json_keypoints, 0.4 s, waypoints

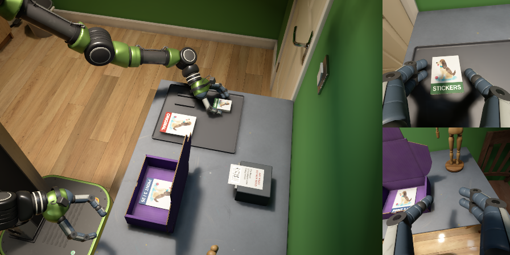R 475 -196 176, 84 -6 -54, -7 -100 0, 48, tips 0 -33 145, 12 32 147, -12 32 147. L 732 440 31, 79 0 -62, -10 -99 -13, 69, tips 0 44 146, 12 -43 146, -12 -43 146. Base. Camera 801 -461 1062, -13 58 -80, 98 22 0
{"right": {"points": [374.5, -188.8, 241.2, 477.3, -162.7, 175.8, 472.4, -230.0, 176.0], "thumb": [0.0, -33.0, 145.4], "index": [11.5, 31.7, 146.6], "middle": [-11.5, 31.7, 146.6]}, "left": {"points": [637.7, 439.8, 104.9, 727.5, 395.7, 25.2, 736.4, 483.6, 36.3], "thumb": [0.0, 43.6, 145.5], "index": [11.5, -42.5, 146.3], "middle": [-11.5, -42.5, 146.5]}, "base": [0.0, 0.0, 0.000]}

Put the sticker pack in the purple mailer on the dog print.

{"right": {"points": [374.6, -188.8, 241.1, 477.5, -162.6, 175.8, 472.5, -230.0, 175.9], "thumb": [0.0, -33.5, 145.6], "index": [11.5, 31.5, 146.6], "middle": [-11.5, 31.5, 146.6]}, "left": {"points": [638.0, 439.6, 105.0, 728.4, 401.4, 26.0, 736.2, 477.3, 35.6], "thumb": [0.0, 36.0, 145.6], "index": [11.5, -35.3, 146.4], "middle": [-11.5, -35.6, 146.5]}, "base": [0.0, 0.1, 0.000]}
